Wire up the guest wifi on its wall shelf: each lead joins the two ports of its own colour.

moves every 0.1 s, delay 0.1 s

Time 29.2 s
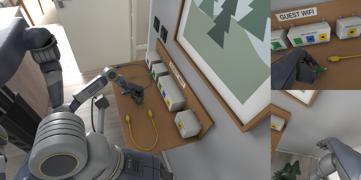C550 R504605273500600500600500491096t515488623i521606624m504606625r487607622l472604602e434605235 L507681381522588459412500453002t514467624i517444626m506456569r490460561l479460555e413661347

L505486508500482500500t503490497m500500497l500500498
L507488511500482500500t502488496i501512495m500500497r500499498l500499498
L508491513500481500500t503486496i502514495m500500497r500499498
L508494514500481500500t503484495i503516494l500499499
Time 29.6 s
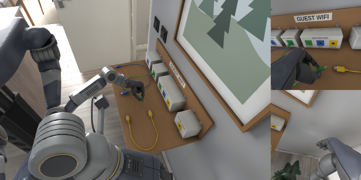C550 R504605273500600500600500491096t515488623i521606624m504606625r487607622l472604602e434605235 L510675384532588466428500431002t516467624i516444626m506456565r490459558l479460552e413654341

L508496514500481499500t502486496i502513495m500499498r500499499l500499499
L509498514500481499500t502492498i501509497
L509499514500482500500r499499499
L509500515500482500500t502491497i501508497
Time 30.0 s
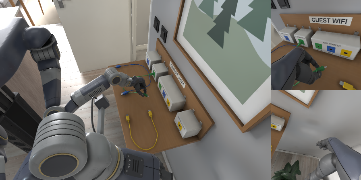C550 R504605273500600500600500491096t515488623i521606624m504606625r487607622l472604602e434605235 L514673391541588477451500413002t516467624i516444626m506455563r490458556l478459551e416649338

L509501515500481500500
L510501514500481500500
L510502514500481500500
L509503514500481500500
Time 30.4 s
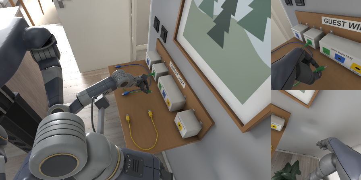C550 R504605273500600500600500491096t515488623i521606624m504606625r487607622l472604602e434605235 L519674397546588489477500403003t516467624i516444626m506455563r490457556l478459551e422645338

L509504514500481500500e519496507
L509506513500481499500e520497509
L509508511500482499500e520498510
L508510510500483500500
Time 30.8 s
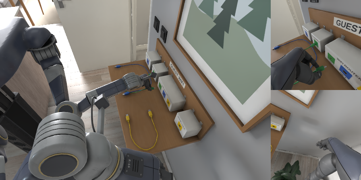C550 R504605273500600500600500491096t515488623i521606624m504606625r487607622l472604602e434605235 L524676404547588504509500400002t516467624i516444626m506455563r489457556l478459551e432644342

L506509508500487500500
L504506507500492500500
L502503505500496500500
L500501502
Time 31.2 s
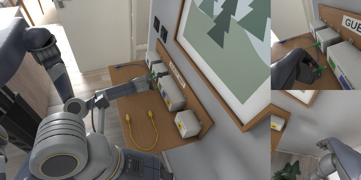C550 R504605273500600500600500491096t515488623i521606624m504606625r487607622l472604602e434605235 L527679407545588512525500403002t516467624i516444626m506455563r489457556l478459551e437644345

hold
hold
hold
hold
hold
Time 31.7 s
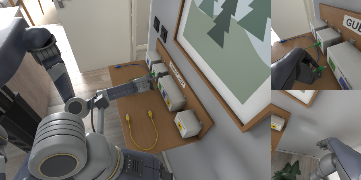C550 R504605273500600500600500491096t515488623i521606624m504606625r487607622l472604602e434605235 L527680407545588512526500403002t516467624i516444626m506455563r489457556l478459551e437644346

L499500500
hold
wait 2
L505498505499504502500
L509497508498508504500
